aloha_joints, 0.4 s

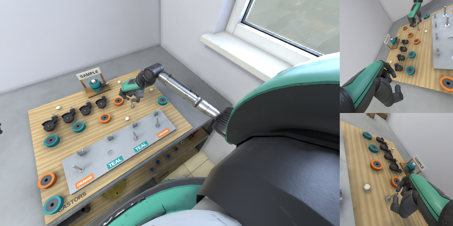R joints 24 28 -21 94 48 -63 -22, 539 -155 54, 6 6 -100, 75 66 8, 4, tips 18 33 106, 18 61 108, 6 44 74, -10 40 66, -21 39 59. L joints 51 65 -48 94 93 -61 -33, 519 287 155, -1 -1 -100, -64 77 0, 12, tips 17 -28 107, 17 -66 108, 7 -44 74, -10 -40 66, -22 -39 59. Torso joints 290. Base. Camera 95 -44 555, 45 -37 -81, -58 -82 5
[0.887, 1.128, -0.834, 1.635, 1.615, -1.062, -0.572, 0.12, 0.017, -0.028, 0.107, 0.017, -0.066, 0.108, 0.007, -0.044, 0.074, -0.010, -0.040, 0.066, -0.022, -0.039, 0.059, 0.424, 0.480, -0.365, 1.641, 0.831, -1.106, -0.387, 0.04, 0.018, 0.033, 0.106, 0.018, 0.061, 0.108, 0.006, 0.044, 0.074, -0.010, 0.040, 0.066, -0.021, 0.039, 0.059, 0.290, 0.000, 0.000, 0.000]

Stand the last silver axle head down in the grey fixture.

[0.887, 1.128, -0.834, 1.635, 1.615, -1.062, -0.573, 0.12, 0.017, -0.028, 0.107, 0.018, -0.066, 0.108, 0.007, -0.043, 0.073, -0.010, -0.040, 0.066, -0.021, -0.039, 0.059, 0.417, 0.476, -0.369, 1.629, 0.829, -1.089, -0.395, 0.00, 0.018, 0.037, 0.106, 0.019, 0.053, 0.108, 0.006, 0.044, 0.074, -0.010, 0.040, 0.066, -0.021, 0.040, 0.060, 0.290, 0.000, 0.000, 0.000]
